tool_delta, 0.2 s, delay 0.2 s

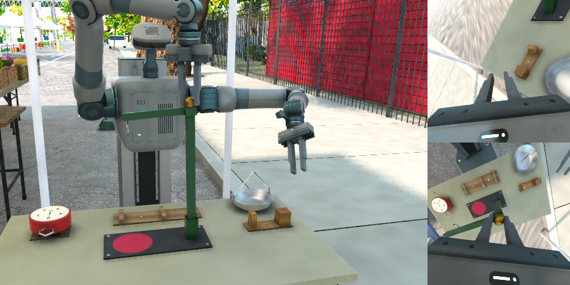R -67 183 1167, 2 100 1, 97 -2 -26, 31. L 311 438 1312, -3 70 -71, -73 47 49, 29. Base. Camera 641, 1 26 97, 100 -2 0

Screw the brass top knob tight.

R500500500501499616490 L500500500 B500500500
